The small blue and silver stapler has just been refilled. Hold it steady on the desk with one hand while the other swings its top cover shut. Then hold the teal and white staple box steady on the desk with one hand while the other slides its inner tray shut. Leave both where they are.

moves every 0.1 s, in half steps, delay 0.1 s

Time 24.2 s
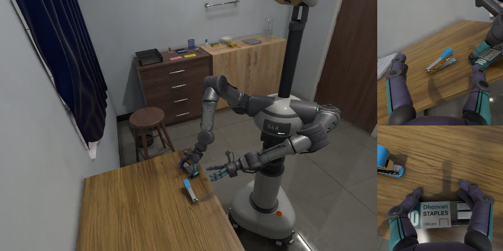C535 R480669405442574466441491580050t500469596i508530597m492530597e519596454 L506655387402511483490547588083t500550596i508451597m492451597e598625395

R489466519504490504500t500495500i500506500m500506500 L488502509
R482468535509482510500t500492500i500509500m500509500 L477504515
R476476547511478511500t500490500i500511500m500511500 L473506517
R475482555513476513500t500489500i500511500m500511500 L471510518
R475486557513476513500t500491500i500511500m500511500 L473512515
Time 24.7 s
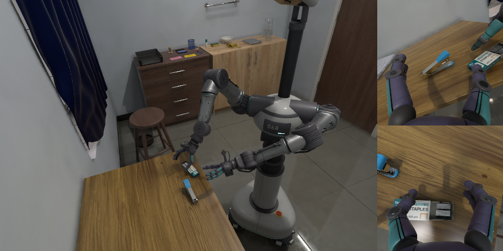C535 R476662412442573463433483572066t500461596i508538597m492538597e520591462 L502656389402511483490547588083t500550596i508451597m492451597e594627398

R475490557511476511500t500492500 L475514513
R475496553511476511500 L474516509
R476504547511478511500 L478516505
R482514535509484510500 L484514501
R489522523504490506500e487510517 L490514499e494534506
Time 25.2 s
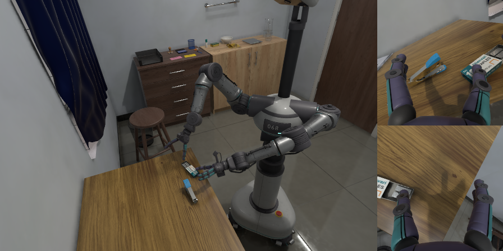C535 R469660427443570457421468553083t500450596i508550597m492550597e516591478 L495660392402511483490547588083t500550596i508451597m492451597e588634403

R497524512502494502500e477522519 L496514496e500528502
R500520504e477522521 L500510496
R500510502e488512509 L500506502
L500504500t500501500
R500500498
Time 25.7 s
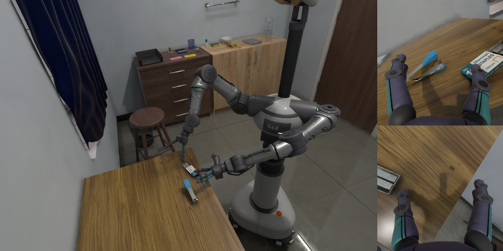C535 R468665430444570456419465547083t500450596i508549597m492549597e511596483 L493662392402511483490546588083t500548596i508451597m492451597e587639404

L500502500498500500500
Lt500503499
hold
R502500498
R505500490500502502500 Lt500504498
R513500479
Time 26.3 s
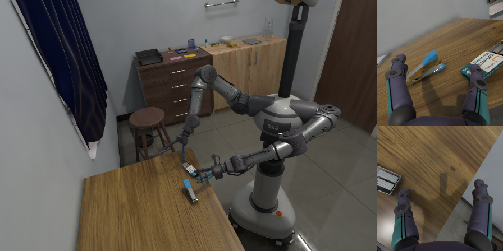C535 R468665429443570456420464548083t500450596i508549597m492549597e511596483 L493662392402510483490546588083t500548597i508451597m492451597e587640404

R517500473
R519500473 Lt500505498
R517500475
R515500479
R509500485
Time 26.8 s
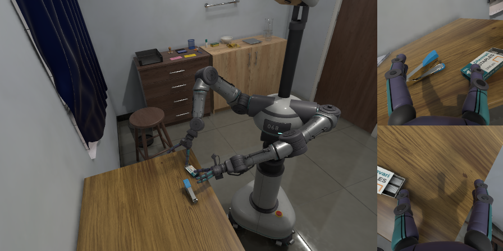C535 R473666423442569457420464548083t500450597i508549597m492549597e512595477 L493662392402510483490546588083t500549597i508451597m492451597e587640404

R507500490 Lt500505497
R506500492 Lt500506497
R504500494
R502498496 Lt500506497
R502498496
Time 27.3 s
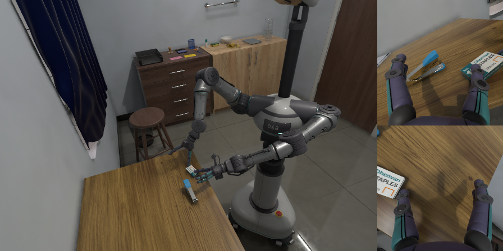C535 R474666420442569457420464548083t500450597i508549597m492549597e512595474 L493662392402510483489546588083t500549597i508451597m492451597e587640404

R502500496 Lt500506497
R502500498
R502500498t500499499 Lt500507497
Rt500498498
hold
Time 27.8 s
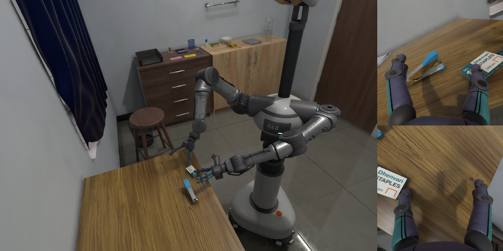C535 R475666420442569456420464548083t500452597i508549597m492549597e513595474 L493662392402510483489546588083t500549597i508451597m492451597e587640404

Rt500497498 Lt500507496
Rt500496498 Lt500507496
hold
R500494500 L502498500
R500482504500502500500 L506484502t500507496
R510474499496508496500t500503500i500497500m500497500 L514470501
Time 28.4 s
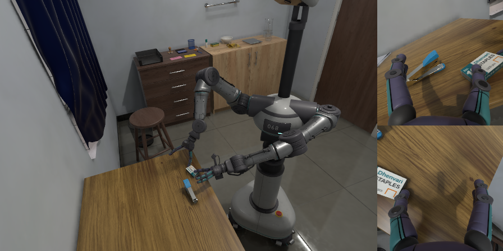C535 R475665419443569456420464548083t500451596i508549597m492549597e513594474 L493662392402510483490546588083t500550596i508451597m492451597e588639404

R531476484487516491500t500507501i500495500m500495500 L526460503498500498500t500499500
R544484470481524487500t500507501 L540458502500500496500t500496503
R544494466479528485500t500505500i500497499m500496499 L552462501500500494500t500495503
R538502462481526485500i500497499m500497499 L558468501500500492500
R534510456481526485500t500503501i500498501m500498501 L564474503501500490500
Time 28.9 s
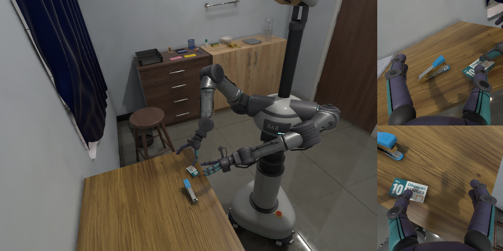C535 R483660414441569458427478565076t500457596i508544597m492544597e518591470 L502653392402513483491547588083t500552595i508451597m492451597e594623398

R526520459483522489500t500499500i500499500m500499500 L568480502501500490500
R513530471t500502500i500497500m500497500 L568486502499500490500
R505534486496502498500t500503500 L560490503499500490500
R502528494t500504500i500496500m500496500 L544494504
R498518498500500500500t500503500i500496500m500496500 L526498501500502496500
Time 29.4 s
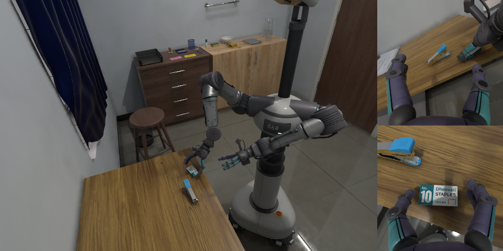C535 R488667405441569459437492577069t500459596i508540597m492540597e515596461 L520648393404522483495548588083t500550596i508451597m492451597e608608395

R498508500i500496500m500495500 L512500499
Rt500502500i500496500m500496500
Rt500502500i500496500m500495500
Rt500503500i500496500m500495500
Rt500503500i500496500m500495500
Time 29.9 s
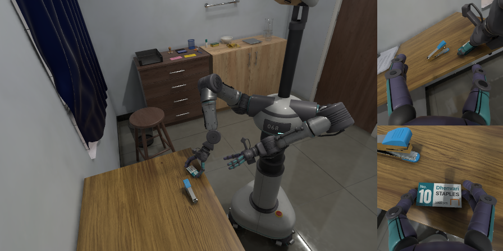C535 R488669405441569459437492577059t500463596i508534597m492534597e514598460 L524648393404524483497548588083t500550596i508451597m492451597e611606394

Rt500503500i500496500m500495500
Rt500499500i500495500m500500499
R490498501
R474498499500502500500i500495500m500501500
R458498498500504500500i500495500
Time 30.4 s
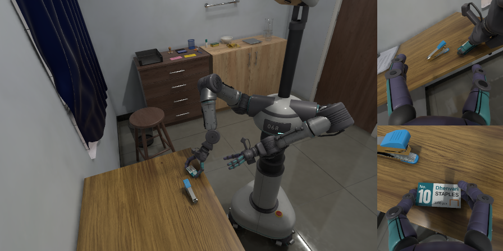C535 R486669405441569459437492577055t500464596i508528597m492531596e514598460 L524648393404524484497548588083t500550596i508451597m492451597e610606394

R446500495500504500500i500495500
R437500489500506500500i500495500
R437498481500508500500i500495500
R441498473500510500500i500495500
R444500467500514500500i500495500
